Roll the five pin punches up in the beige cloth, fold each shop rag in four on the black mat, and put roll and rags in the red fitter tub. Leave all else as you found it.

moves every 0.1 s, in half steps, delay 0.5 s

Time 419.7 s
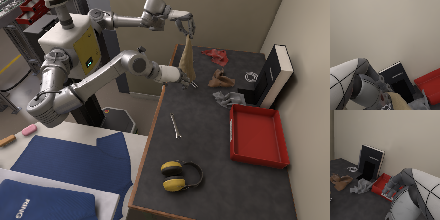C551 R510642403518593533598484491059t512513634i525589635m507589635r489589631e396626356 L533629475545586475413549509000t518456634i526447635m506449635r489448632e485654559

R497508508507498501500t502511500i500490500m500490500r500490500 L498496501500508500500t502482493
R497510508509498500500t502510500i500489500m500489500r500489500 L498498501500512500500t502482493
R498514510513498500500t500503500i500498500m500499500r500494500 L499496498499516498500t502482493
R499518512516498501500t500497500i500501500m500499500r500499500 L499496498499518498500t502482493
R499522512517498503500t500499500i500499500m500498500r500499500 L501496497498522501500t502482493e498506521
R499526512519496502500t500503500i500496500r500498500 L501494497498526501500t502482493
R498528514521496503500 L501494497500526500500t502482493
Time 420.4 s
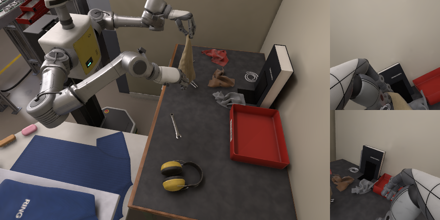C551 R510644404518591537598484492041t514523634i525580635m507580636r489580632e396628355 L533628474544586473414549513000t518456634i526447635m506449635r489448632e485654561

R498530514523496503500i500499500 L500494496500526500500t502482493
R498528514523498503500t501509498i500495499m500496499 L502494495498526501500t502482493
R499528516521498503500t500501500i500499500m500499500 L503494497497528499500t502482493
R500530520521496502500t500503500i500498500m500499500 L501494497499528498500t502482493
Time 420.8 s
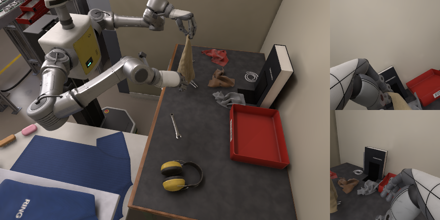C551 R510648406515586548599487492037t514523634i525577635m506576636r489576632e395631354 L533628473540586467417549526000t517456634i526447635m506449635r489448632e485655565

R501530522521496502500t499496501i500502500m500502500 L501494497498526501500t502482493
R501530522521496503500 L502494495498526501500t502482493
R501532522521496503500i500501500 L502494495500526500500t502482493
R503534525523496503500 L502494495500526500500t502482493
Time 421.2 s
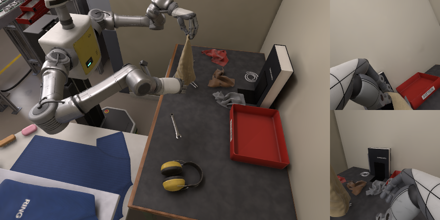C551 R510655409512577562599491492026t515530633i525572635m506572635r489574631e394636353 L533627471532586460423549542000t518456634i526447635m506449635r489448632e485656568

R504534527522496501500 L502494495497526499500t502482493
R504534529521494502500 L501494497497528499500t502482493
R505534531519494502500e525542511 L501494497498528501500t502482493
R506534532519494502500e523544512 L502494495500526500500t502482493
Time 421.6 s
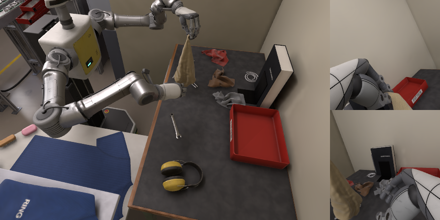C551 R510662414509567574600494494029t515528634i525573635m506574635r489574631e396643353 L534626469524586454433549556000t518456634i526447635m506449635r489448632e484655569

R506532532521496502500e524548513 L502494495500526500500t502482493
R506534532519496502500e525552515 L502496495500526500500t502482493
R509532533519494502500e526554519 L502494495500526500500t502482493
R507530534519494502500 L502494495498526501500t502482493
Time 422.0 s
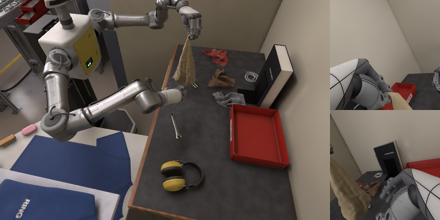C551 R512669419505554584600496497030t515527634i525573635m506574635r489574631e399652354 L534626467514585450446549569000t517456634i526447635m506449635r489448632e485654569

R507532534519496502500 L502494495498526501500t502482493
R506528532516496501500 L499494494500524500500t502482493
R506526528514496502500 L500494496500520500500t502482493
R504520523513498500500 L500494496500518500500t502482493
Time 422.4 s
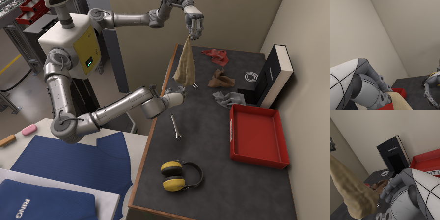C551 R514677427500539592600498501030t515527634i525573635m506574635r489574631e403662357 L535625465502586448463549579000t518456634i526447635m506449635r489448632e485650565

R502518519511498499500 L499496498500514500500t502482493
R500512515507498501500 L498496501500510500500t502482493
R500508513505498502500 L498498501500508500500t502482493
R500504509 Lt502482493
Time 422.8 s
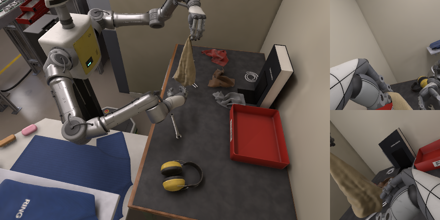C551 R515683434496527596600500505030t515527634i525573635m506574635r489574631e406673361 L535624463493585448478549584000t518456634i526447635m506449635r489448632e485647560

Lt502482493
L497496503t502482493
Lt502482493
Lt502482493
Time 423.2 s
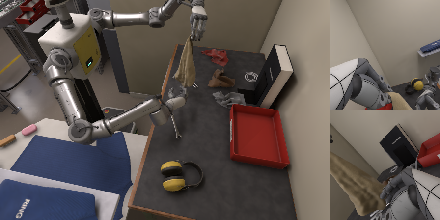C551 R516686436494522597600500506030t515527634i525573635m506574635r489574631e408678364 L535624462488585449485549586000t518456634i526447635m506449635r489448632e485644556

Lt502482493
Lt502482493
Lt502482493
Lt502482493
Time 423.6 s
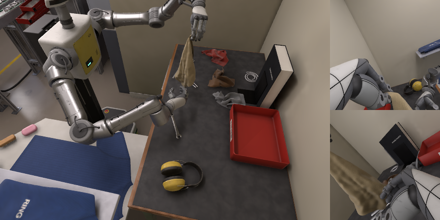C551 R516687437494521598600500506030t515527634i525573635m506574635r489574631e408679364 L535624462488585449486549586000t518455634i526447635m506449635r489448632e485643555

Lt502482493
Lt502482493
Lt502482493
Lt502482493
